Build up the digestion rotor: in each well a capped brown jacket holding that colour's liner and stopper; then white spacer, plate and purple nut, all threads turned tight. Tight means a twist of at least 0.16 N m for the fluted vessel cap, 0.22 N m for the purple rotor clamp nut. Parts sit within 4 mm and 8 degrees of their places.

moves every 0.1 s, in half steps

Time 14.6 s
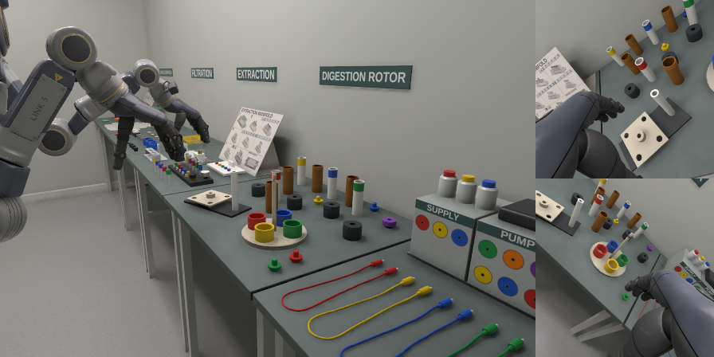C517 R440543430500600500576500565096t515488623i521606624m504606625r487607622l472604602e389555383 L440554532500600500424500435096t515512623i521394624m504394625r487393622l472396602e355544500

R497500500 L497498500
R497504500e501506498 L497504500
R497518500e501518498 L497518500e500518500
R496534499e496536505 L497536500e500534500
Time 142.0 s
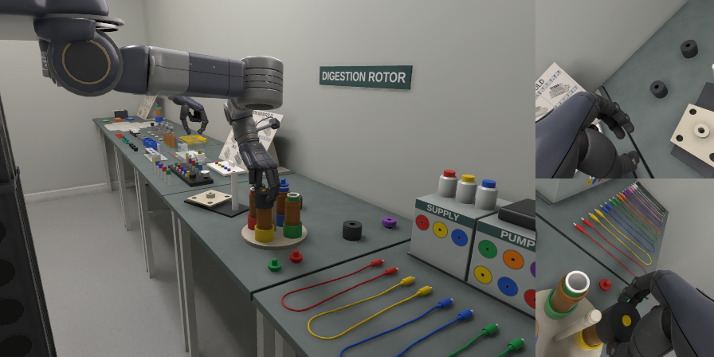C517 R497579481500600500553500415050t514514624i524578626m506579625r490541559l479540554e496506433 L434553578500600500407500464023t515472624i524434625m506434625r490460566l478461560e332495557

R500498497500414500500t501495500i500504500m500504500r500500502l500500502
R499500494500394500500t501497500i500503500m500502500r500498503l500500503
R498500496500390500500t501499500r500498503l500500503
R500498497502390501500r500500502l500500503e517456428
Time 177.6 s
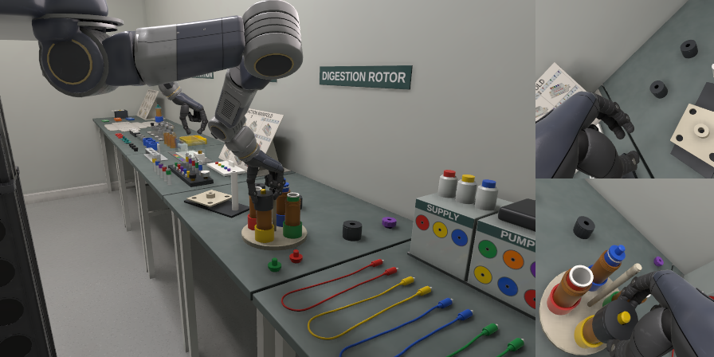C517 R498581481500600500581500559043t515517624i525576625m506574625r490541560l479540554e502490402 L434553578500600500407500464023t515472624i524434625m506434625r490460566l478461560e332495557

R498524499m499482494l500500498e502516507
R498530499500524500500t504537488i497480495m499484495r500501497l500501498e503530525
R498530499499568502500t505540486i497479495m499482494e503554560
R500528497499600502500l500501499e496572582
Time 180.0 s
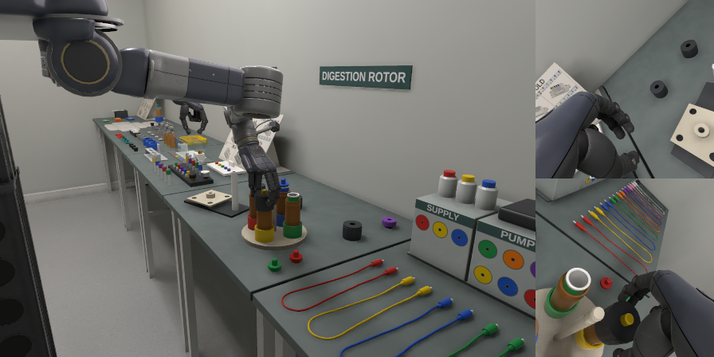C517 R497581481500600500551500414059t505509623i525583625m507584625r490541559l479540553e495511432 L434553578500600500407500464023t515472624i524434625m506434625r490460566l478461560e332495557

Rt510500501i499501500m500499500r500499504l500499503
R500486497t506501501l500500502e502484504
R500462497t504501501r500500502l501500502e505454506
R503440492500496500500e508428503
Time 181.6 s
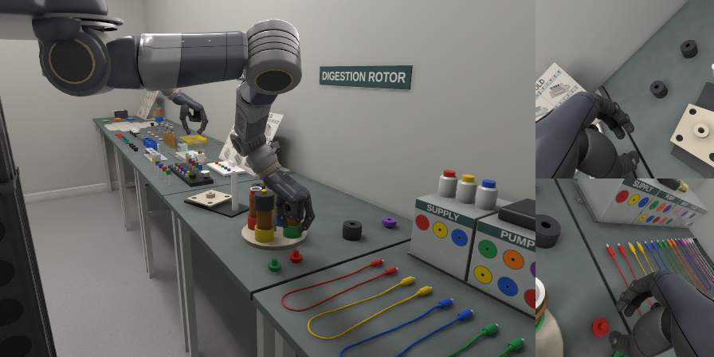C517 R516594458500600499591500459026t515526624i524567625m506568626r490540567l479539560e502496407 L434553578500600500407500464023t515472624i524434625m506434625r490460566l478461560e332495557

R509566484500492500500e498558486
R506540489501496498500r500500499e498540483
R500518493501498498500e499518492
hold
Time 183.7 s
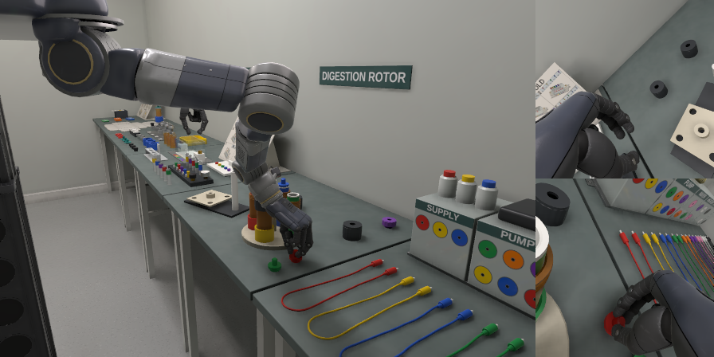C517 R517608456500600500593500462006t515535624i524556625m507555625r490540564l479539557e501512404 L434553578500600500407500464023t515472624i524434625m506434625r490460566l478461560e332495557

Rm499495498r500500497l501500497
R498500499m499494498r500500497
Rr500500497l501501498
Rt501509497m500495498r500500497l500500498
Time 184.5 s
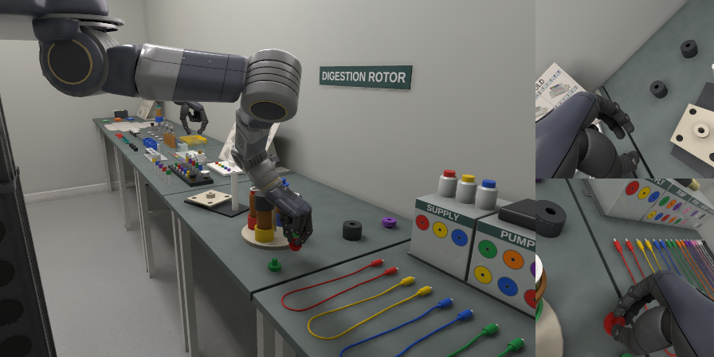C517 R516597457500600500593500463006t516535624i523556625m506555626r490541557l479540552e501507402 L434553578500600500407500464023t515472624i524434625m506434625r490460566l478461560e332495557

R490398517500494500500t500510497r499501499l500501499e505440494
R483398530500490500500t500511497i499495499m500494498e504442501
R475406539500486500500t500512496i499494498m500494497r500501499l500501499e500448513
R470414550500482500500r500502499l500501499e498452529
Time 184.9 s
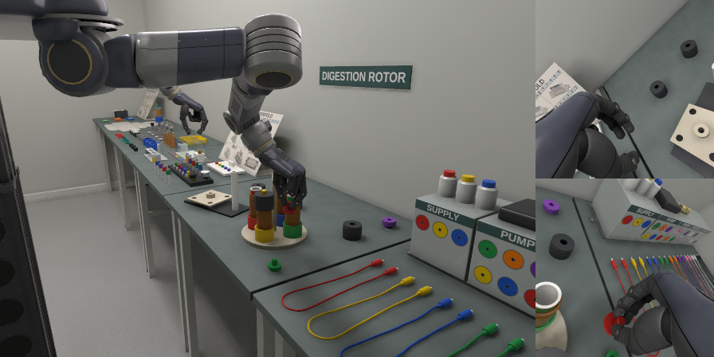C517 R513578462500600500595500469005t516535624i524556626m507555626r490541557l478541552e502494402 L434553578500600500407500464023t515472624i524434625m506434625r490460566l478461560e332495557

R464420561500480500500e498458536
R461426568500478500500e496464545
R457438573500474500500e493472552
R455444576500474500500e492478554
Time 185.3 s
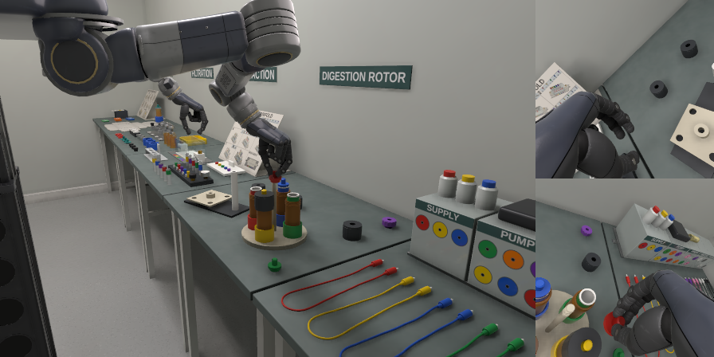C517 R503561480501600500599499489005t516535624i524556625m507555625r490543556l478542551e501486411 L434553578500600500407500464023t515472624i524434625m506434625r490460566l478461560e332495557

R452456579501472498500e489488562
R450474585501470498500e486496568
R455508579502474501500e487510563
R464550561502480501500e488534559
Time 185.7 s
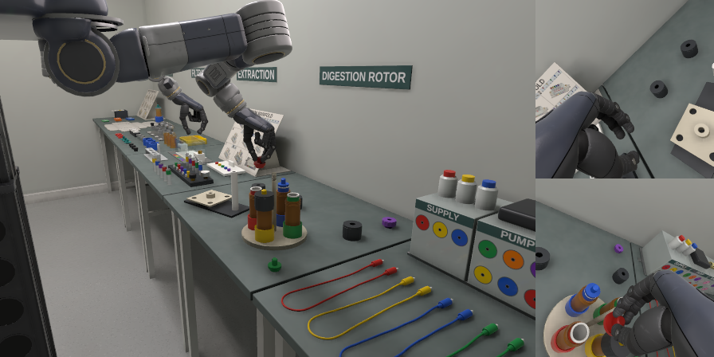C517 R493559497501600500600499508005t516535624i524556625m507555625r490543556l478542551e498485425 L434553579500600500407500464023t515472624i524434625m506434625r490460566l478461560e332495557

R478570536501486498500e493542540
R490566513e496538522
R497544500502498501500e498528509
R497518498
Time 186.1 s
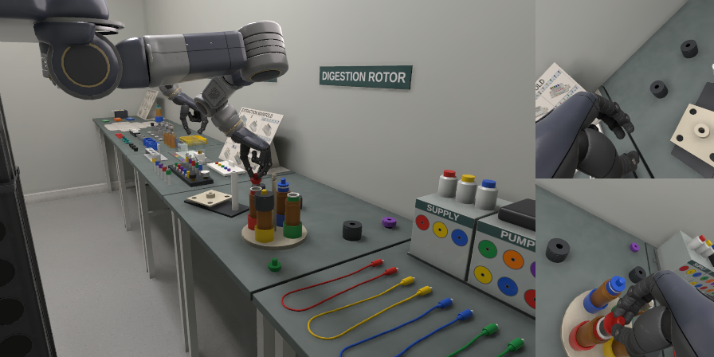C517 R491572501501600500599499513005t516535624i524556625m507555625r490543556l478542551e497493431 L434553578500600500407500464023t515472624i524434625m506434625r490460566l478461560e332495557

hold
hold
hold
R500508497501500498500
R499518494500500497500
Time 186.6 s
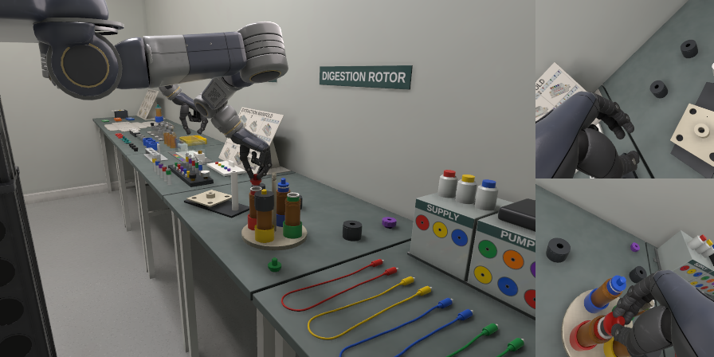C517 R491572501501600500599499513005t516535624i524556625m507555625r490543556l478542551e497494431 L434553579500600500407500464023t515472624i524434625m506434625r490460566l478461560e332495557

R499522494
R498522496
R500522497
R498522496
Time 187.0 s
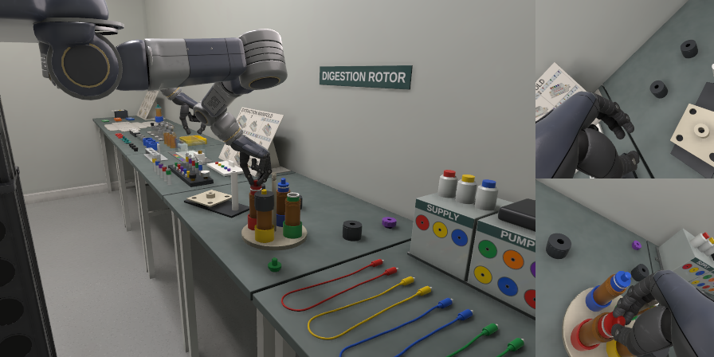C517 R491577501502600500599498513005t516535624i524556625m507555625r490543556l478542551e497497432 L434553578500600500407500464023t515472624i524434625m506434625r490460566l478461560e332495557

R498526496
R498528496e498512506
R498528496e497508508
R499528494
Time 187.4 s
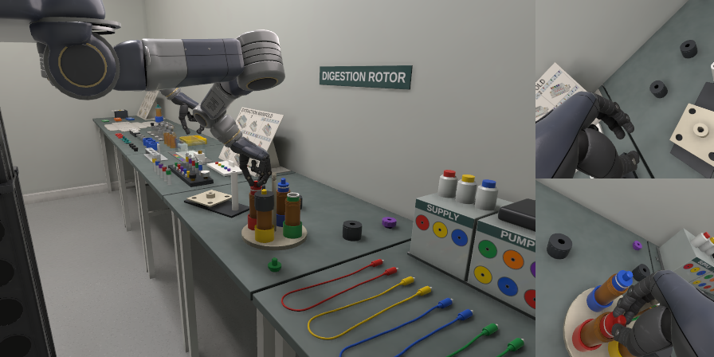C517 R491577501503600501599497513005t516535624i524556625m507555625r490543556l478542551e497497433 L433553578501600500407501464023t515472624i524434625m506434625r490460566l478461560e332496557

hold
R499528494
R499526494
R499516494
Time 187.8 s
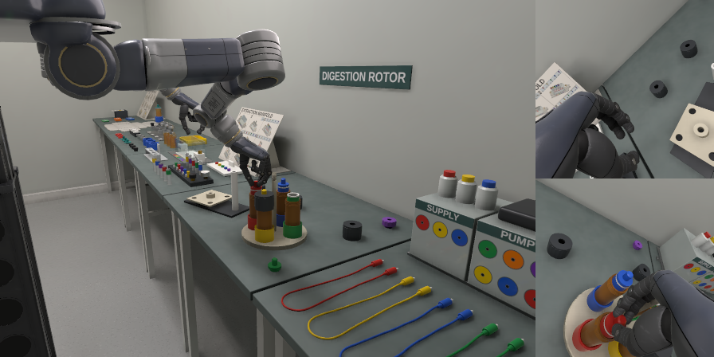C517 R491578501502600501599497513005t516535623i524556625m507555625r490543556l478542551e497497433 L433553578501600500407501464023t515472624i524434625m506434625r490460566l478461560e332496557

R499504494t500509498i499496499m499495498
R499498494t500503499i500499499m500498499
R498496496t500499500i500501500m500501500
R496496495t500498500i500502500m500502500
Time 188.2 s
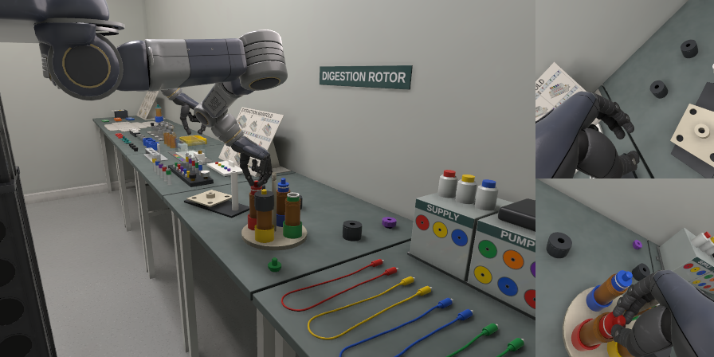C517 R491577501502600500599498513008t516534624i524557625m506556625r490543556l478542551e497496432 L434553579500600500407500464023t515472624i524434625m506434625r490460566l478461560e332496557

Rt500497500i500503500m500504500
Rt500496500i500504500m500504500
Rt500494500i500508500m500509500r500498504l500499504
Rt500496500r500499503l500499503
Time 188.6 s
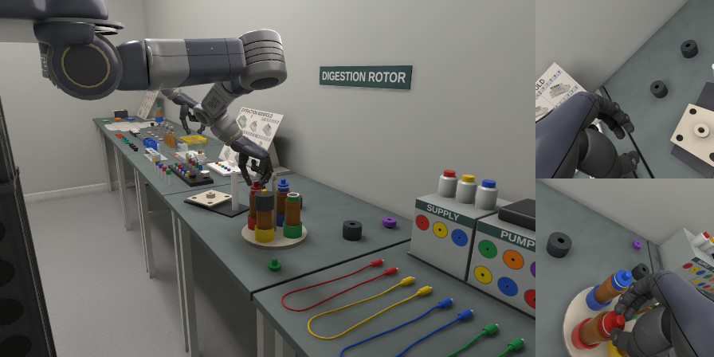C517 R491577500502600500599498513020t516529624i524564625m506563625r490542558l478541553e497496432 L434553579500600500407500464023t515472624i524434625m506434625r490460566l478461560e332495557

Rr500498506l501498506
R500494497r500500504l501500503
R500474497r500500504l500500503
R500448497r500500502l500500502e502468491
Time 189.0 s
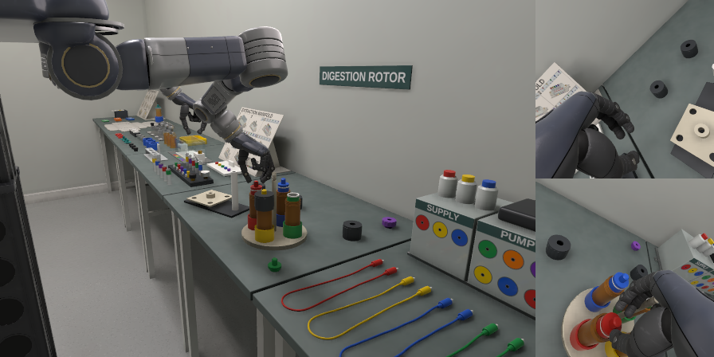C517 R491573501502600500599498513024t516527624i524567625m506566625r490541563l478540557e497495432 L434553579500600500407500464023t515472624i524434625m506434625r490460566l478461560e332495557

R501428488r500500502e502456484
R503420477r500500502e505452471
R510446447l501500501e512462444
R518484420t499498500i500501500m500502500r500499501e516480426
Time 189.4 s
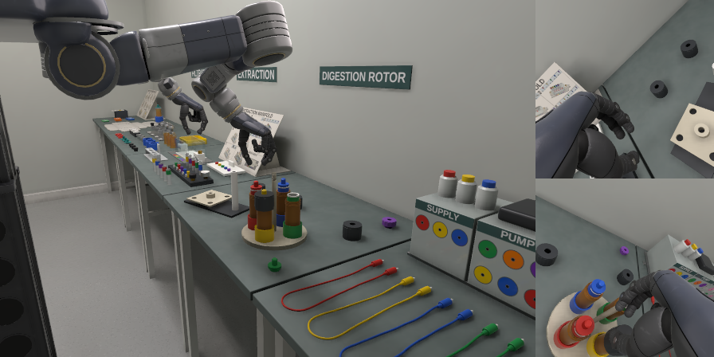C517 R493560493502600500599498513024t516527624i524567625m506566625r490541565l479540559e498486424 L433553579500600500407500464023t515472624i524434625m506434625r490460566l478461560e332495557

R520516407r500499501e515496421
R518534406e512506421
R518546410500500503500e509512419
R517554415e504516425
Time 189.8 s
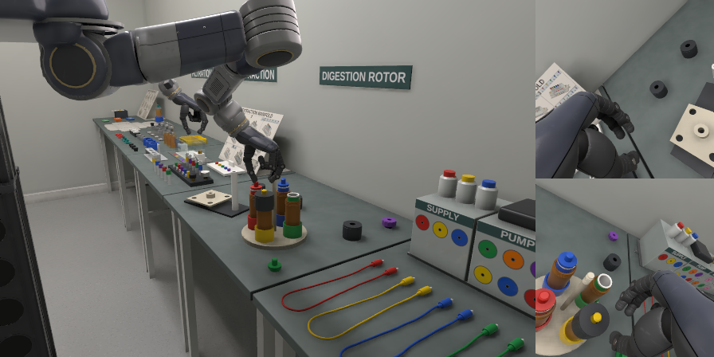C517 R497568473501600500599499513027t515525624i524567625m506568625r490540566l479540559e501486407 L434553578500600500407500464023t515472624i524434625m506434625r490460566l478461560e332496557

R516562419e501522436
R514570425e499532444
R514576432e498538453
R511582438e497542460
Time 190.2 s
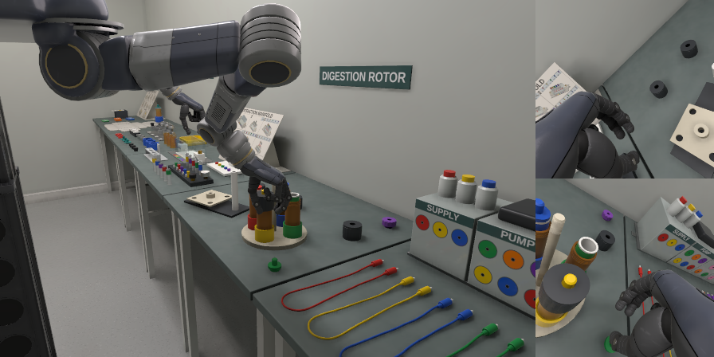C517 R501584458501600500599499513027t515525624i524568625m506568625r490540566l479540559e501492394 L434553578500600500407500464023t515472624i524434625m506434625r490460566l478461560e332496557

R512582441e497542465
R511580443e490556457
R508566453e484564448
R505546466e482556451
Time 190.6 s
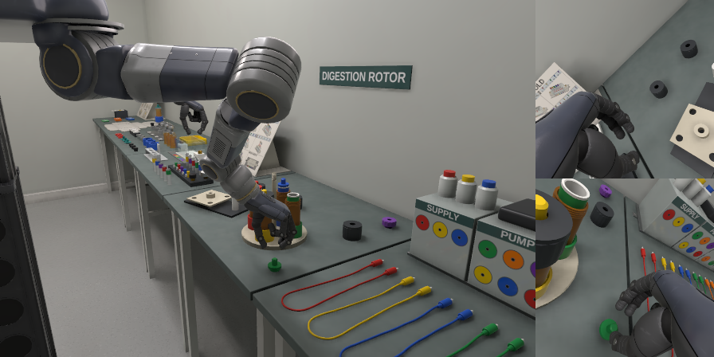C517 R503600447501600500599499513027t515525624i524568625m506568625r490540566l479540559e499504384 L434553578500600500407500464023t515472624i524434625m506434625r490460566l478461560e332496557

R503522480e488530473
hold
R500500500
hold
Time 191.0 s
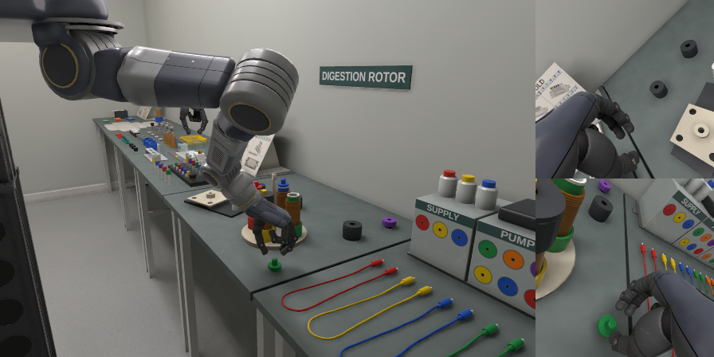C517 R503602446501600500599499513027t515525624i524568625m506568625r490540566l479540559e498508380 L434553578500600500407500464023t515472624i524434625m506434625r490460566l478461560e332495557

R498502499
R500512497499500502500e493522492
R501524498t500503500i500496500m500496500e488540483
R501528498502500501500t500504500i500495500m500495500
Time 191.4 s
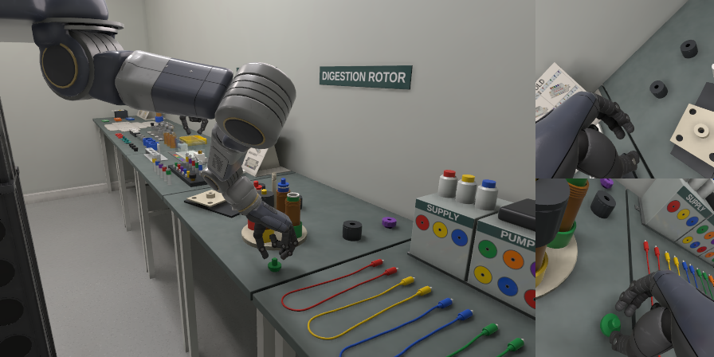C517 R503605446500600500599500513024t515527624i524565625m506566625r490540566l479540559e496512379 L434553578500600500407500464023t515472624i524434625m506434625r490460566l478461560e332496557

R498526499i500495500m500495500
R497516498t500503500i500495500m500495500
R498504499t500503500i500495500m500495500
Ri500495500m500495500
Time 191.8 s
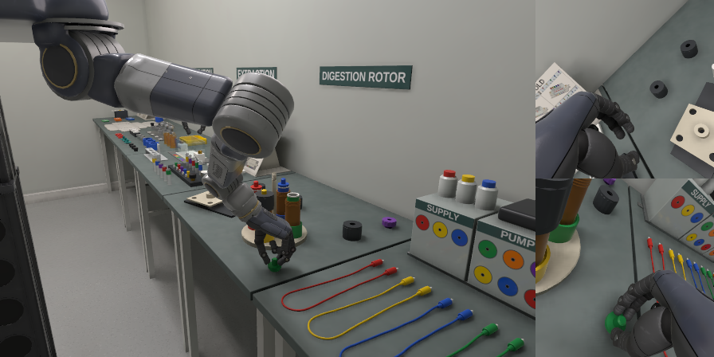C517 R503608446500600500599500513013t515531624i524559626m506560625r490540566l479540559e495516378 L434553578500600500407500464023t515472624i524434625m506434625r490460566l478461560e332496557

Rt500503501i500495500m500495500
Rt500503501i500494500m500495500
Rt500504500i499494500m500495500
R498494499t500502499i499497499m500499499
